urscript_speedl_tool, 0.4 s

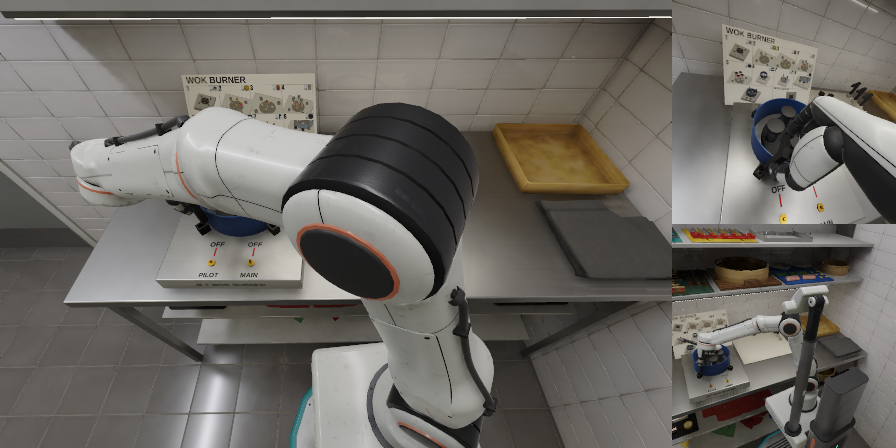R -329 522 473, -26 95 15, 49 0 87, 25, tips 21 33 176, 22 96 177, 9 64 89, -14 61 79, -31 59 72. Base. Camera 711, 0 80 61, 100 0 0

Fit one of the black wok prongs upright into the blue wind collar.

speedl(in_tool([-0.001, 0.001, 0.016, -0.01, 0.00, 0.00]), a=5)
rq_move(236)
set_thumb([0.000, 0.000, 0.000])
set_index([0.000, 0.000, 0.000])
set_middle([0.000, 0.000, 0.000])
set_ring([0.000, 0.000, 0.000])
set_little([0.000, 0.000, 0.000])
set_base([0.000, 0.000, 0.000])
